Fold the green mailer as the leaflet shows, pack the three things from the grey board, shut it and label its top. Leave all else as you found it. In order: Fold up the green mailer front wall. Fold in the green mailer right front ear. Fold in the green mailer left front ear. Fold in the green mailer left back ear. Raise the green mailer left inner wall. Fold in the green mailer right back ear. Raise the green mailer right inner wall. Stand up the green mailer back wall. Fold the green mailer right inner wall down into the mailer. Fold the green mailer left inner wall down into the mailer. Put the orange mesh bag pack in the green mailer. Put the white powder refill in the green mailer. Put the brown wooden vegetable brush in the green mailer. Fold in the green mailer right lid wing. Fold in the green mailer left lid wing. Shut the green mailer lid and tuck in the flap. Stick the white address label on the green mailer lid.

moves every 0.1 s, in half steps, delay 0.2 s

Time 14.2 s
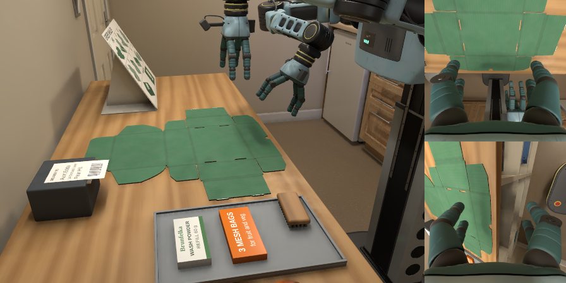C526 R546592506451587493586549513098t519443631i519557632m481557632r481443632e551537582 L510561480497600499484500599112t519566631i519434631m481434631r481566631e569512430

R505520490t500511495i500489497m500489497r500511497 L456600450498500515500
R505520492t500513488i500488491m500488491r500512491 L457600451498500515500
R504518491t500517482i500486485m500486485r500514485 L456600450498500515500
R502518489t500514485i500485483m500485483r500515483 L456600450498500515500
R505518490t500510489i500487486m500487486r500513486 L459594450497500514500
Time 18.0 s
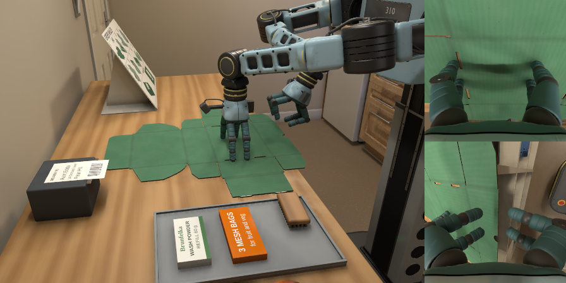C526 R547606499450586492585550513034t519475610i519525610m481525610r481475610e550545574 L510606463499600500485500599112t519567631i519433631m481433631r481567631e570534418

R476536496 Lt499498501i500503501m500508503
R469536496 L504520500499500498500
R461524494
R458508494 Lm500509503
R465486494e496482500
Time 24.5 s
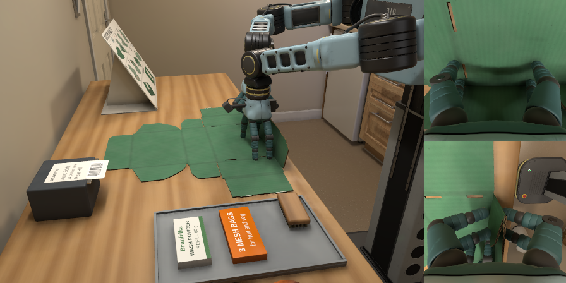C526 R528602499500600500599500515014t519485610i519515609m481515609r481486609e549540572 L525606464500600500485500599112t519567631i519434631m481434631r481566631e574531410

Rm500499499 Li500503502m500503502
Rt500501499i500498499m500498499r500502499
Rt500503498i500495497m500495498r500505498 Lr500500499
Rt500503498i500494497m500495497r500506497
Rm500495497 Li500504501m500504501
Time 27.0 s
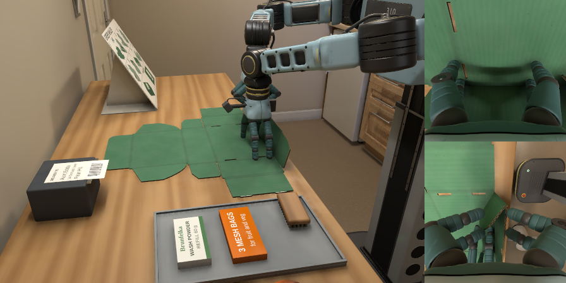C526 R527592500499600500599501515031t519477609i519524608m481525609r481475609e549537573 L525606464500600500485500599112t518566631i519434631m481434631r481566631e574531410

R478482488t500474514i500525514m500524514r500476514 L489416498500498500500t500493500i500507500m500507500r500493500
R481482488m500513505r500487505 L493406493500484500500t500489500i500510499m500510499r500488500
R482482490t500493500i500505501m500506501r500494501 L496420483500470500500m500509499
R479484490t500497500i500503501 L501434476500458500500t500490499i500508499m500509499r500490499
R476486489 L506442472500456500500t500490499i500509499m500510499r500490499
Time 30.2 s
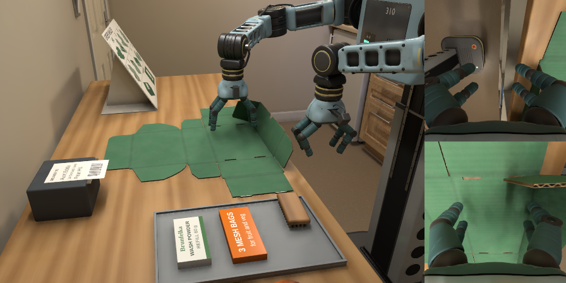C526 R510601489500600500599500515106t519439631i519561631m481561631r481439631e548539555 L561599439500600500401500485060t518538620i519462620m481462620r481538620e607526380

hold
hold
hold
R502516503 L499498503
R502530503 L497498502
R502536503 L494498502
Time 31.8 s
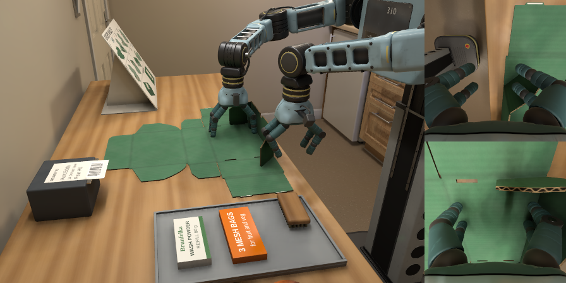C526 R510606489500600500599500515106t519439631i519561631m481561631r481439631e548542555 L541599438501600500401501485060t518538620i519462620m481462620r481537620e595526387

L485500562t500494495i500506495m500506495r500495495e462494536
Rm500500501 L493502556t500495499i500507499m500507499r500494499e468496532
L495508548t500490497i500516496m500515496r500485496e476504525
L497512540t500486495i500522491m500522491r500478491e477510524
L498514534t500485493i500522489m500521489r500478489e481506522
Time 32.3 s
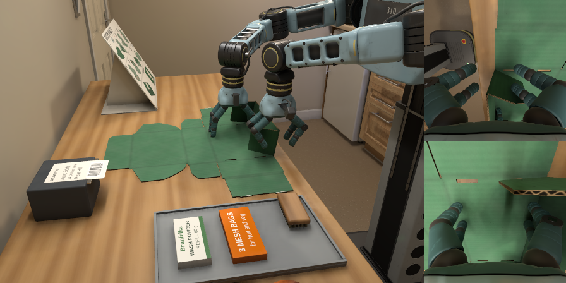C526 R510606489500600500599500515107t519439631i519561631m481561631r481439631e548542555 L535599450500600500401500485052t518534617i519466618m481466618r481534618e585525396

L499510529i500515491m500516491r500484491
L497504525t500497499i500505498m500507497r500494497
Ri500499500 L493502519t500497497i500498499m500498499r500502499
L490500514t500496498i500497500m500497500r500503500
hold
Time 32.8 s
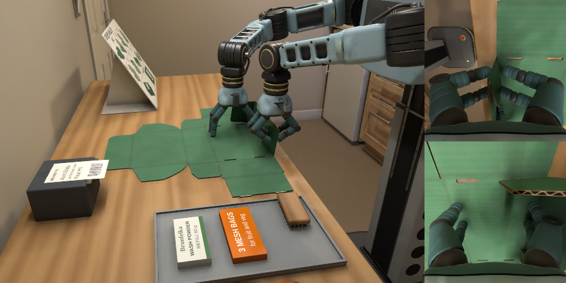C526 R510606489500600500599500515107t519439631i519561631m481561631r481439631e548542555 L535601458500600500401500485014t518518611i519488609m481488609r481512609e581526400

L494500506m500499499r500501499
Rm500499500 L498500504m500500499
Ri500499501 Li500501499
Lm500501499
Lt500498499i500502498m500502499r500498499
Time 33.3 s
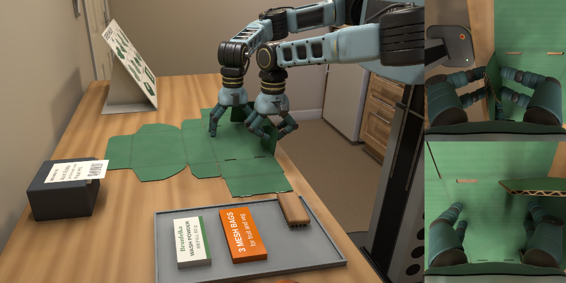C526 R510606489500600500599500515106t519439631i519561631m481561631r481439631e548542555 L533601459500600500401500485014t518514609i519484609m481484609r481515609e579526402

Lt500497498i500505497m500505498r500496498
Rt499501501 Lt500497498m500505497r500495498
Lt500501501i500502501m500501501r500499501
Lt500502501i500500501m500500501
hold
hold
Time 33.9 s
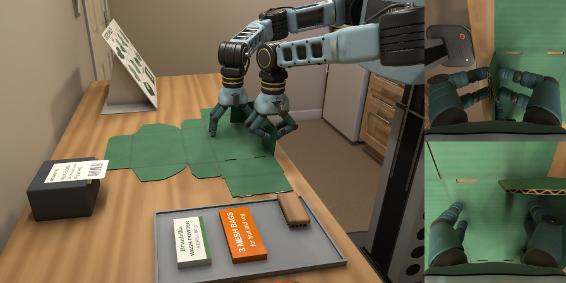C526 R510606489500600500599500515106t518439631i519561631m481561631r481439631e548542555 L533601460500600500401500485009t518511608i519487608m481487608r481513608e579526402

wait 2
Rt500502500
L497504499
hold
Ri500498501
Rr500501500 Li500501500
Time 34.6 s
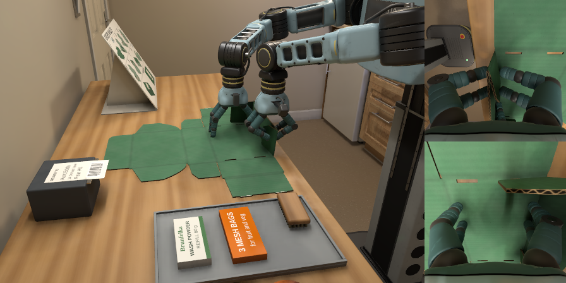C526 R510606489500600500599500515106t518439631i519561631m481561631r481439631e548542555 L533601460500600500401500485012t518514609i519486609m481486609r481514609e579526402

hold
Rm500498501
L500500500t500506500i500495500m500495500r500506500
L502490499i500494500m500494500r500507500
L505476497i500493500m500493500r500508500
L507450493t500506500i500491499m500491499r500510499
L505430490500502500500t500505500i500491499m500491499r500509499
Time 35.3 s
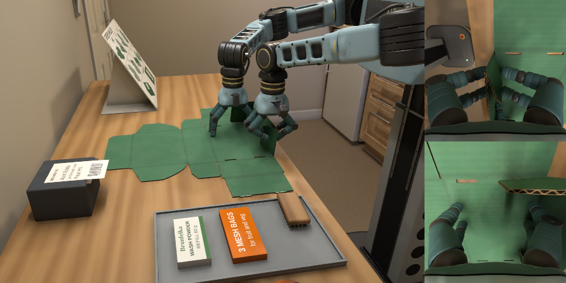C526 R510606489500600500599500515106t518439631i519561631m481561631r481439631e548542555 L533601459500600500401500485019t518518609i519483610m481483610r481517609e579526402

Ri500498500 L494430487503514505500t500505500i500492499m500492499r500508499
R506518501r500501501 L487444487507528507500i500497500m500497500r500502500
R521518503 L480458487509536511500i500499501m500499501r500501501
R539518506r500502501 L478464483510540512500
R555518508 L477468479509540513500r500500501
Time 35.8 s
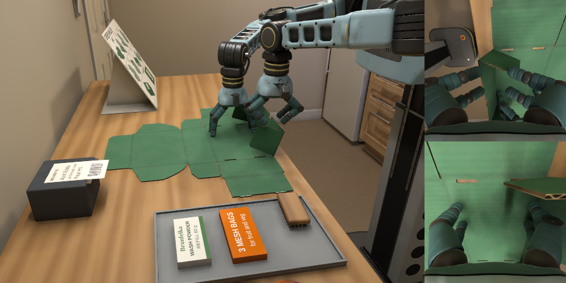C526 R510606489500600500599500515106t518439631i519561631m481561631r481439631e548542555 L533588457497600502400497493033t518524609i519475609m481475609r481525609e583522398

R561518511 L480474472509540513500
R561518511r500504501 L482482464509540513500
R560518512m500501500 L483490459509540513500
R559518510i500501500r500505501 L484498456510538515500i500501500
R561518511t501504501m500502500 L484502456509538513500
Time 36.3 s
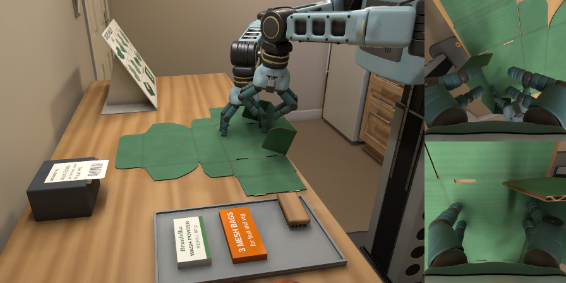C526 R520606490501600499599499514106t518438631i519559631m481559631r481437631e548542561 L528582452490599512404487524034t518525609i519474610m481475610r481525610e589522393

R561518511i500502501r500505502 L486506456509540513500
R557518511t500504502 L488504455509540513500
R541518509t500504502m500502500r500505502 L488506455510540512500
Ri500502500m500502500 L488506455510540512500
L486510459509540513500
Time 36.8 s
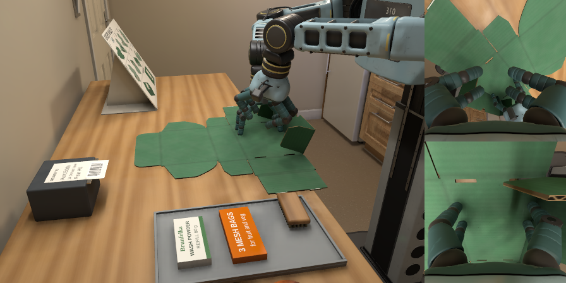C526 R531606492500600500599500514106t519439631i519560632m481560631r481438631e548543566 L524582442485596523418475551034t518525609i519475610m481474610r481525610e596525386

Rm500502499 L484514460510540515500
Ri500498501m500497501r500506502 L484524467509540513500e506516498
Rt500507502i500492502m500491502r500511503 L484530475509540513500e497516502
R508518505i500491502m500490502 L484538486509540513500e490518506
L483540496510540515500
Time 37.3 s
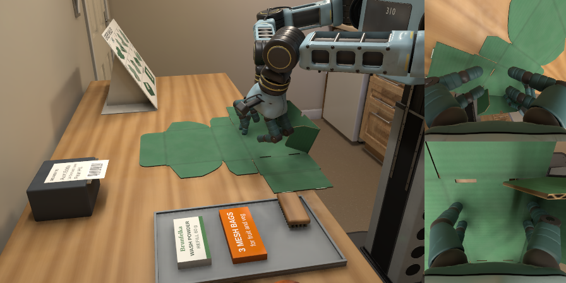C526 R534606492500600500599500515105t519438631i519560632m481560632r481438631e548543567 L520585432485592536440462571034t518525609i519475610m481474610r481525610e600530384

L484542505510540515500
Rt500505501i500494501m500494501r500509502 L485544510509538513500
Ri500495501m500495501r500508502 L488546510509538513500
Rt500504501i500496501m500496501r500507501 L488542510509538513500
Rt500503501i500497501m500497501r500505501 L491528508506526510500
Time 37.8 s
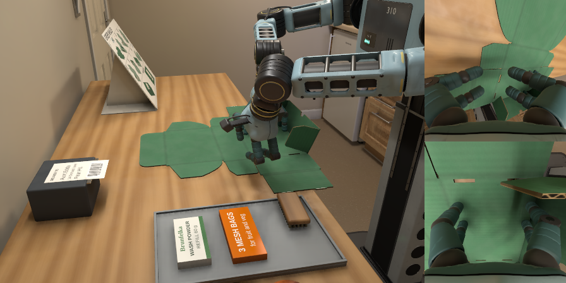C526 R534606492500600500599500515102t519440632i519558632m481557632r481440632e549542567 L517594431488587547469452582034t518525609i519475610m481474610r481525610e597535386

Ri500498501m500499501r500504501
Rt500501500i500499500r500503500 L499502503
Ri500500501m500501500r500502500
Ri500501500r500501500
hold
Rt499500500
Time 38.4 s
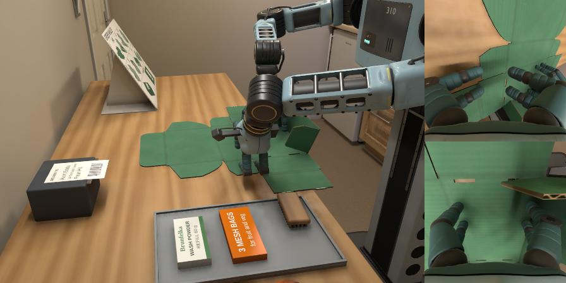C526 R534606492500600500599500515102t519440631i519558632m481558632r481440631e549543567 L515599432491585553487447584034t518525609i519475610m481474610r481525610e594539389

Rm500501500r500500501
L501498502
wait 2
Ri500502499
Rm500502499
hold
R505518504500500504500i500502500m500502500 L499506503
R505518504499500513500 L495516503
R505516504498500520500 L495530503
R507516503498500523500t501500500 L496540505
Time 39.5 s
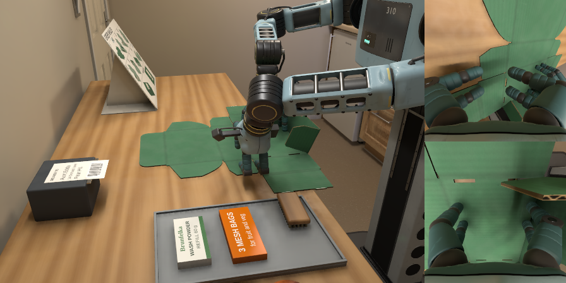C526 R534606492499600500599501515103t518440631i519558631m481559631r481440632e549543567 L515600432491585553487447584034t518525609i519475610m481474610r481525610e594539388

R505516504498500520500 L499538513
L497526521
R502518503 L495512529
L494502535
R502520503502500499500 L495490534
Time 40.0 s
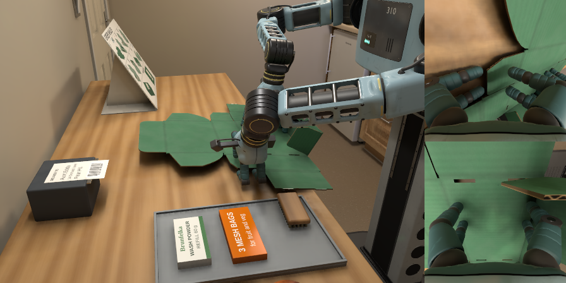C526 R535605492487599498598514515103t519440631i519559632m481559632r481440632e549542569 L514607435491585553487447584034t518525609i519475610m481474610r481525610e592542391

R499520503502500496500 L496474524m500501500
R499520503502500492500 L497462518
R499522503504500488500 L498458523
R499522503503500486500 L495458534497502499500m500501499
R499522503503500486500 L494460546493502497500
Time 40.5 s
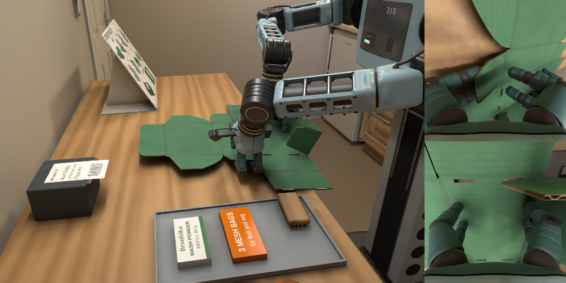C526 R534605492491600498598509515103t519439631i519558632m481558632r481439632e549542569 L513603441491585552487447584034t518525609i519475610m481474610r481525610e590541392

R502520503502500489500 L492468558491500496500
R502520503 L491476567489500498500i500500499m500501499
L490490570490500499500m500501499e463484535
L490504573490500499500e462486541
L489518569490500499500
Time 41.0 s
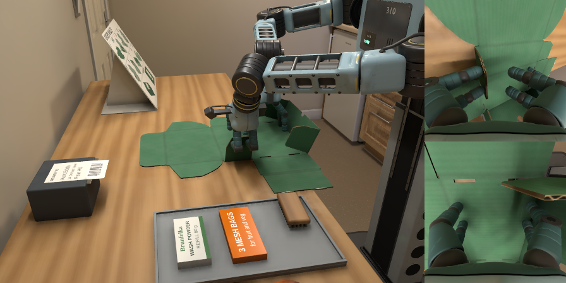C526 R534606492500600500599500515103t519439631i519559632m481559632r481440632e549543567 L511595452493588547487452587034t518525609i519475610m481475609r481525610e586537395

L490532563489500498500
L493538552489500498500
L496540538488500500500m500500501
L497536525491500501500
L500528514
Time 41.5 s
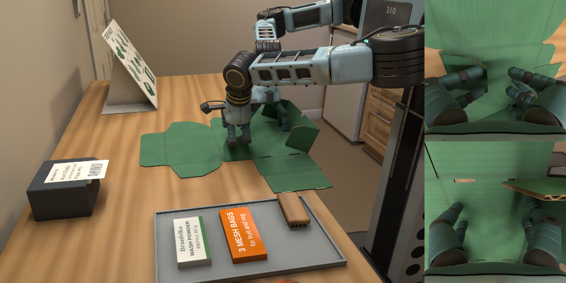C526 R534606492500600500599500515103t519439631i519559632m481559632r481440632e549543567 L509601466495591540486460590034t518525609i519475609m481475609r481525610e578536405

L501518509
hold
Lm500499500
hold
hold
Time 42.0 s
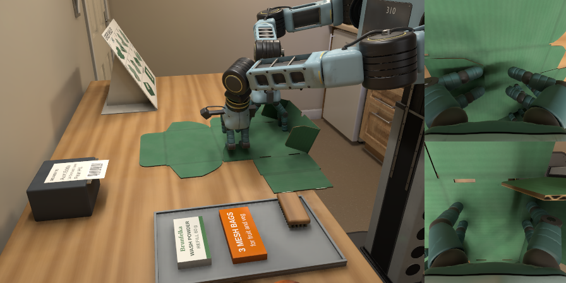C526 R534606492500600500599500515103t519439631i519559632m481559632r481440632e549543567 L509606469494593537486462592034t518525609i519475609m481475610r481525610e575538408

L501466497503500501500
L501430490507500500500
L504402481510500501500
L512398471510500501500t500497500i500503500m500503500r500497499
L526418448510500501500t500497499i500504499m500504499
L542442428510500501500t500495497i500508496m500508496r500493496
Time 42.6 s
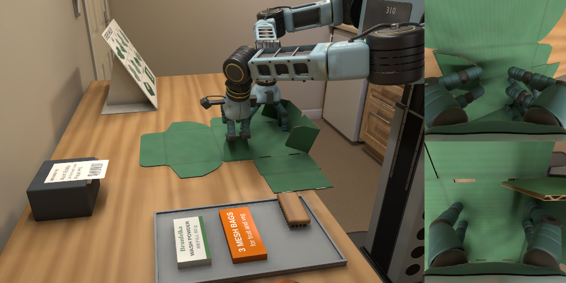C526 R534606492500600499599500515103t519439631i519559632m481559632r481440632e549543567 L509596467494591540486459590034t518525609i519475609m481475609r481525610e577534405

L557468414t501500500i500501500m500501500r500499500
L567484412507502500500t500500501
L575500417507502500500
L581512422507500500500
L586520426506500498500
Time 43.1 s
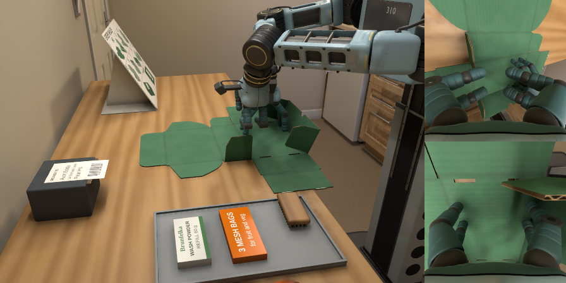C526 R534606492500600500599500515103t519439631i519559632m481559632r481440632e549543567 L519583452492588546487453587026t519522608i519479608m481479608r481521608e591531390

L587524428506500498500
L588524430508502497500
L588526430506502498500
L588524430506502498500
L586526431506500498500
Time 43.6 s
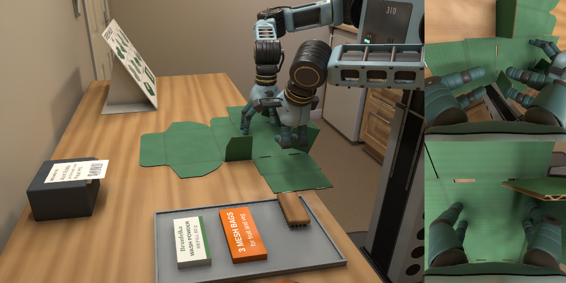C526 R534606492500600500599500515103t519439631i519559632m481559632r481440632e549543567 L538587434491586551487448585028t518522609i519478609m481478609r481522609e613533378

L581538434507500500500
L572554442507500500500
L551578461507502500500
L526594481506502498500
L509590499
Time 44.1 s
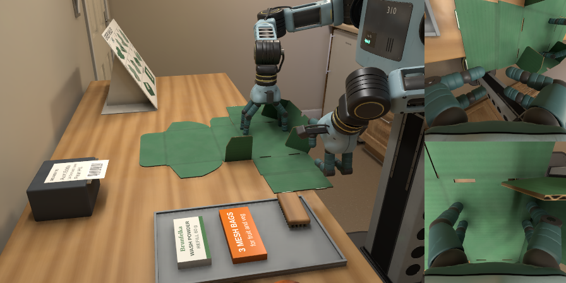C526 R534606492500600500599500515103t519439631i519559632m481559632r481439632e549543567 L556594419490582556488443582028t518522609i519478609m481478609r481522609e635532375

L500572512
L496542531
L492514548
L491478546503500501500
L489446531507498503500m500501500r500499500
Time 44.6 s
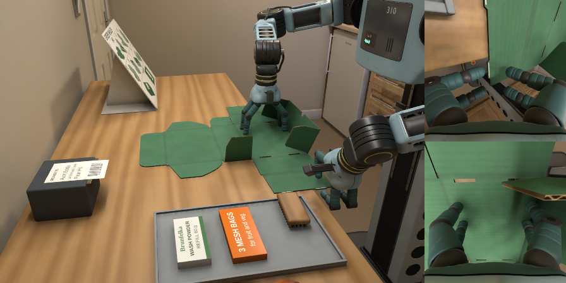C526 R534606492500600500599500515103t519439631i519559632m481559632r481440632e549543567 L559612419492581559488441580028t518522609i519478609m481478609r481522609e632535375

L485428517511498502500t500498499i500503498m500503498r500496498
L480422513511500502500t500496498i500507497m500506497r500494497
L477430512t500494497i500510495m500509495r500491495
L480438513t500494496i500511494m500510494r500490494
L485444521497500499500r500493496
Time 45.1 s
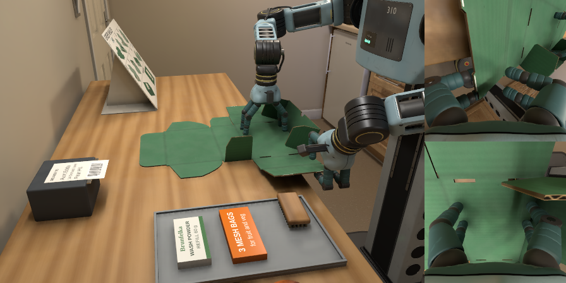C526 R534606492500600500599500515103t519439631i519559632m481559632r481439632e549543567 L556601425490578562488437577025t518520608i519480608m481480608r481519608e632534375

L490448530492500498500t500494497i500507497m500507497r500493497
L494456535486500497500t500494497i500505498m500506499r500495499
Re501508497 L495466534482500497500t500494498i500505500r500496500e477488501
L494472535473500496500t500495498i500504500m500504500r500496500
L494476539468500494500t500495499i500505500m500504500r500496500
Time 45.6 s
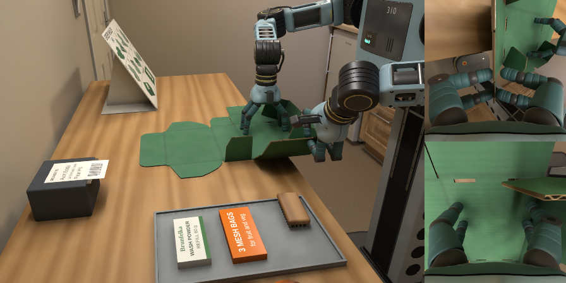C526 R534606492500600500599500515103t519439631i519559632m481559632r481439632e549543567 L553588430491580560488440579006t518513606i519491603m481491603r481508603e630533375

L493482545462500493500i500505499m500505499r500495499
L493490549458500494500
L492498558456502495500t500498499
L490506566456502495500r500494497
L489516571461500494500
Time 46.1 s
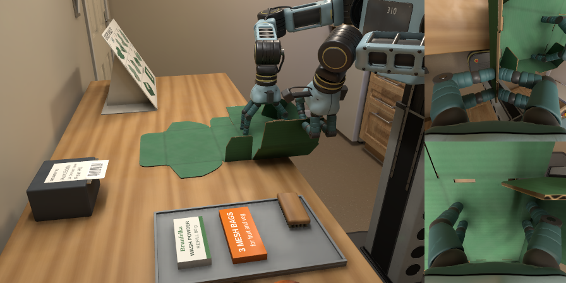C526 R534606492500600500599500515103t519439631i519559632m481559632r481439632e549543567 L552583438494592538486462591000t518508606i519493604m481493604r481508605e619530376

L489520571466500495500r500492494
L493518552477500498500t500496496
Lt500494495m500505499r500490491
Lm500504500r500489490
hold
